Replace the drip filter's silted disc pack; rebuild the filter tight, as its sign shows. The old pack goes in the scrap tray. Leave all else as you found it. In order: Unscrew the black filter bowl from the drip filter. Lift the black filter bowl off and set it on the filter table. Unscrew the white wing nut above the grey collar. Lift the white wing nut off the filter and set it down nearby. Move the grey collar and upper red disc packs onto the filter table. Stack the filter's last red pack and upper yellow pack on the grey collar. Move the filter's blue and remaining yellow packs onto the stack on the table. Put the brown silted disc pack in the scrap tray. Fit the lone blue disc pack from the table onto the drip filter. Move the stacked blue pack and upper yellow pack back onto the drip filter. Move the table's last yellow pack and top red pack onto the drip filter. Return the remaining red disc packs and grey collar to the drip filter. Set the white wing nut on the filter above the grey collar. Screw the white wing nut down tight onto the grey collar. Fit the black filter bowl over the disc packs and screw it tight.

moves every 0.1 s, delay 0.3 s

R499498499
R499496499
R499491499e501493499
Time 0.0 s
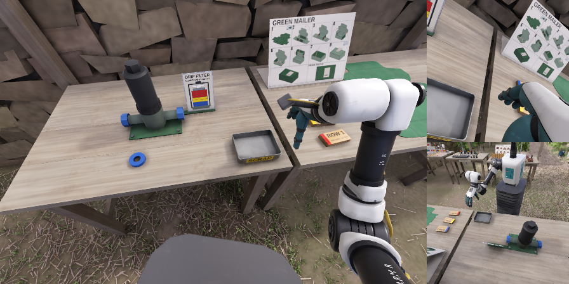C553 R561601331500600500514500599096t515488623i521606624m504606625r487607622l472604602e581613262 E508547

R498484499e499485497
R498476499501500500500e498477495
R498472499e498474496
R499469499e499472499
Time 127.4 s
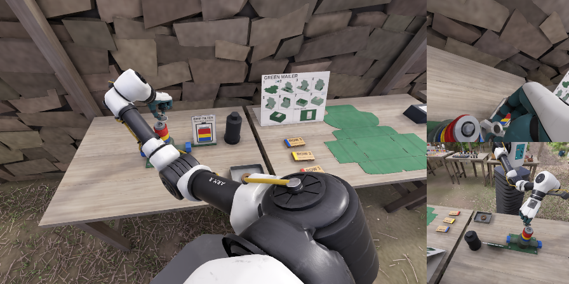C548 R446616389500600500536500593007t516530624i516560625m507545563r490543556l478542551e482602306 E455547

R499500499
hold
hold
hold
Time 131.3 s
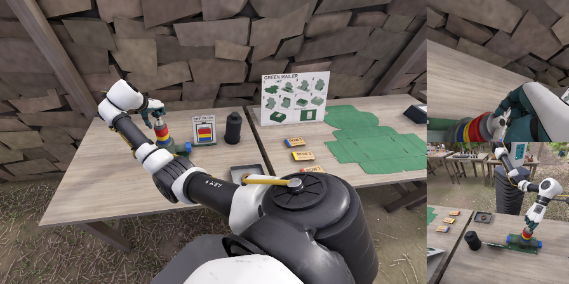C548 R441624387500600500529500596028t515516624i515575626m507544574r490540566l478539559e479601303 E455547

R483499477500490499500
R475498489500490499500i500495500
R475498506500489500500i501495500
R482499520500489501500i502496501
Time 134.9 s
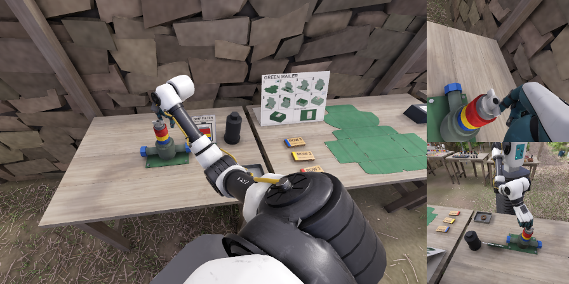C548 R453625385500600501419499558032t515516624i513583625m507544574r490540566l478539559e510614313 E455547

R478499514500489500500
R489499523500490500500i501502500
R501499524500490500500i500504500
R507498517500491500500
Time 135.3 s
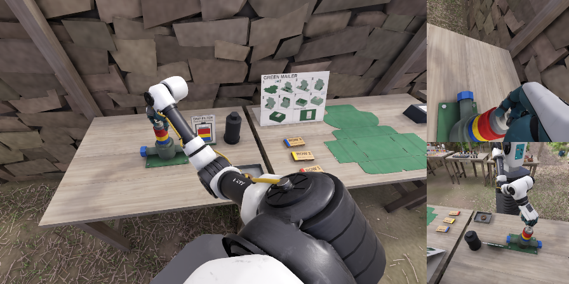C548 R445625382500600500411500546027t515516624i515573625m507544574r490540566l478539559e506614313 E455547

R507498508500494500500i499505501
hold
R501498499501500500500i499502500
hold
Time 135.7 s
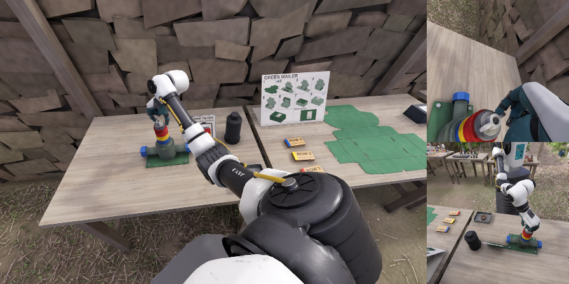C548 R445626390500600500406500534029t515516624i516576625m507544574r490540566l478539559e504606319 E455547

hold
R499498499500501500500t500512500
R498498499500502500500t501505500i500496500
R497498499500504500500t501509499i501489499m500500498r500500498l501500498
R497498499500505500500t501510497i501484497m500500497r500500497
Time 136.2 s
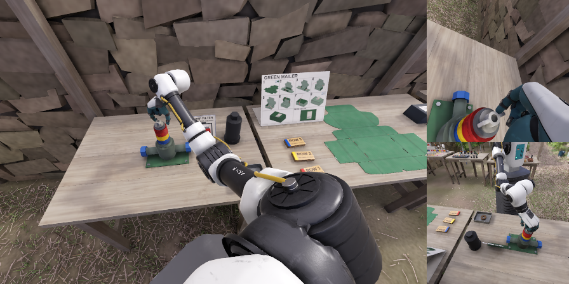C548 R445626390500600500406500533030t515516624i516579625m507544574r490540566l478539559e505605320 E455547

R497498498500507500500t501511497i501484497m500500497l501500497
R498498498501510500500t501512497i501483496m500500497r500500497
R498497497501515500500t500509498i501485497m500500497r500500497l500500498
R498497497500519500500i501486497m500500497l500500498
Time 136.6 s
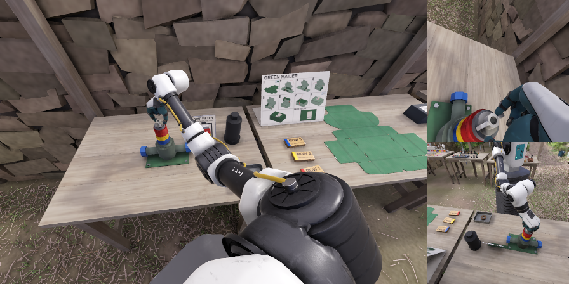C548 R444626390500600500407500537017t516527623i516573625m507544572r490540564l479540558e504606319 E455547

R498498497500521500500t501509498m500500497r500500497l500501498
R498498497500522500500t502510498i500486497m500500497l500501498
R498498497501521500500t503511497i500486496m500500497r500501497l500501498
R498498497501522500500t505512497i501485496m500500497l500501498
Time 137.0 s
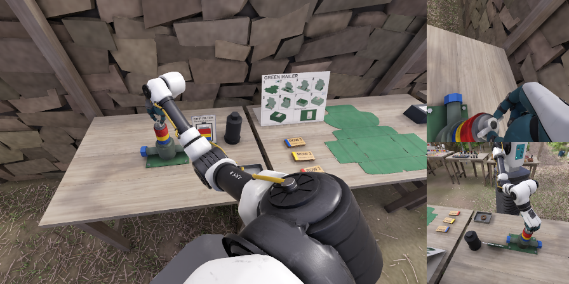C548 R443626390500600500415500553008t514532622i517567625m507544569r490540561l479540555e502608316 E455547

R499498497500522500500t507513497i501485495l500501498
R500498498500522500500t508513497m500501498r499501498
R500498498500522500500
R501498498500521499500
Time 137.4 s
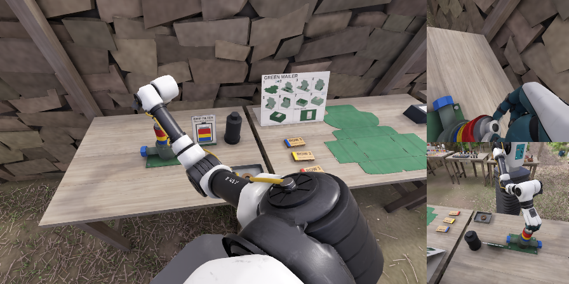C548 R442625390500600500433500574008t508532622i517566625m507544565r490541558l478541552e498610311 E455547

R501498498500517499500
R502498498500513499500
R502498498501509499500
R502498498500508499500
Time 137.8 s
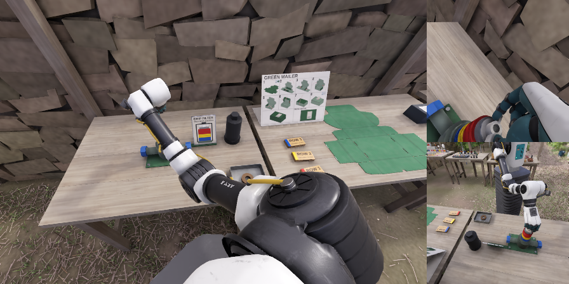C548 R442625389499600500456500590007t505533622i518566625m507545563r490542556l478542551e493611307 E455547

R501498498500498500500
hold
Rt513512498i499485496r500501500
hold
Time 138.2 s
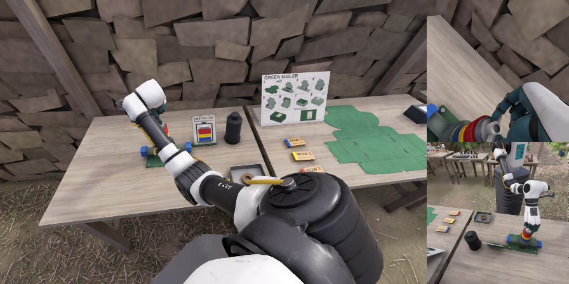C548 R442625389500600500468500595007t503533622i519565625m507545563r490542556l478542551e491610306 E455547

hold
R501497499500486499500t512508499i500490497m500500501
R501494499499473499500t509489504i498509502m500499505r500498502l501498502
R501484499500473500500t507471504i497530502m500501507r500498507l500499504
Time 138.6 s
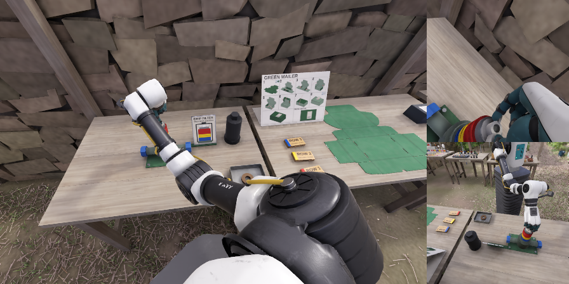C548 R441625389499600500464499593006t504533622i518564625m507545563r490542556l478542551e492610306 E455547

R501474499500482500500t505464502i497537500m500499509r500498509l500498505
R506475500500490500500t505466498i498533496m500499507l500499504
R516483503500494500500t504482497i500514497r500501503l500500502
R532495509i500503499r500500501l501500502
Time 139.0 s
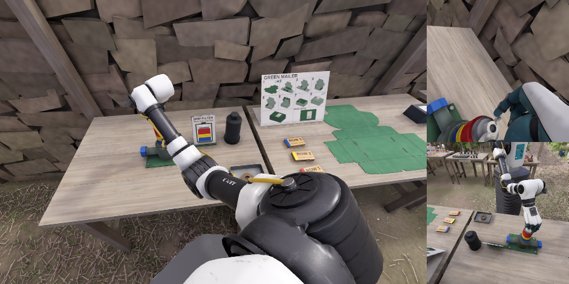C548 R442622389500600500440500580033t511515626i516582628m507545569r490540561l478540554e495610310 E455547

R546502514500500500500t501499500r500500501
R555507517l500500502
R558507517500501500500l500500502
R558507517500502500500
